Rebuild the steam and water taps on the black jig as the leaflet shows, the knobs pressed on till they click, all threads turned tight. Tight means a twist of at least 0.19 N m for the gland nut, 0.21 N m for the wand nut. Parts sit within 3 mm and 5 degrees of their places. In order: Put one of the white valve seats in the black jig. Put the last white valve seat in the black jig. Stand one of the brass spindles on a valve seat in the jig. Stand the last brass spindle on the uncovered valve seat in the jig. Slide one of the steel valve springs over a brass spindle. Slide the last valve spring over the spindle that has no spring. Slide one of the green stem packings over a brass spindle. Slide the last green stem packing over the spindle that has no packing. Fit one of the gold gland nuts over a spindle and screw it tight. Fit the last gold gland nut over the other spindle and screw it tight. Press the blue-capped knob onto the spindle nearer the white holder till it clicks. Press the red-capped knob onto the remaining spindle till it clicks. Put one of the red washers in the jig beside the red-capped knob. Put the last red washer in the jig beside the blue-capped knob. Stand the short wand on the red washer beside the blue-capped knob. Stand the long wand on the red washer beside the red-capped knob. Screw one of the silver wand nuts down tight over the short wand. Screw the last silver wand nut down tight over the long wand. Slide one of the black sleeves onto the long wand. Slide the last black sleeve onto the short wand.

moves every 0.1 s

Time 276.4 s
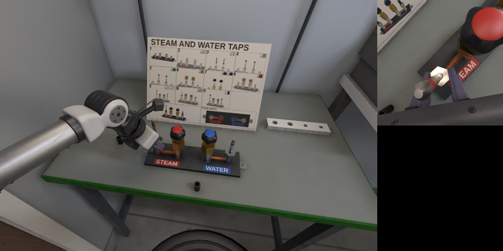C545 R476618340531590530570499429028e413561243 E508546

R500500500500530500500
R500500500500534500500
R500500499500538500500
R500500499500542500500
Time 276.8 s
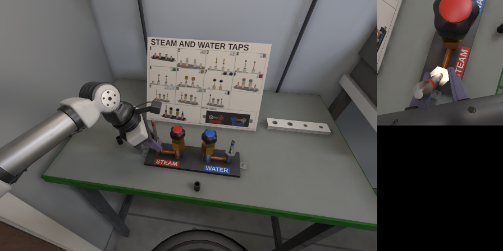C545 R476618339542590511528499404028e412571251 E508546

R500500499500545500500
R500500499500547500500
R500500500500546500500
R499500500500544500500
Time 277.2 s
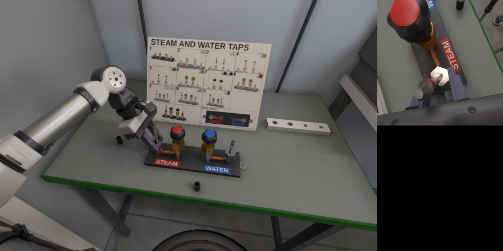C545 R476618339540590482461499408028e414576268 E508546

R499500500500541500500e510497534
R499500500501536500500e511479527
R499500500501532500500e511467520
R499500500501528500500e511471517
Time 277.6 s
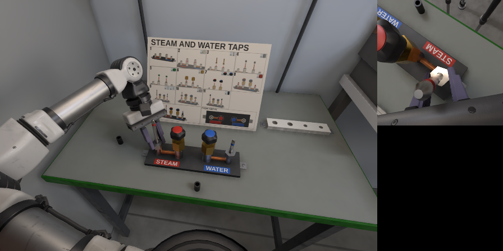C545 R476618339526590464419500442028e418569280 E508546

R500500500501523500500e511475514
R500500501500514500500
hold
hold
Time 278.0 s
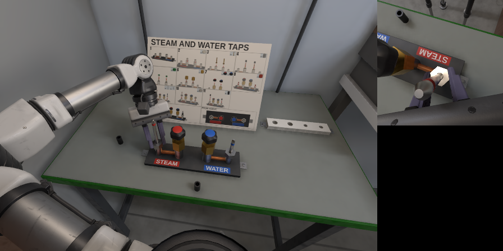C545 R476618339517590459408500461028e421563284 E508546

R500500501501500500510
hold
hold
hold
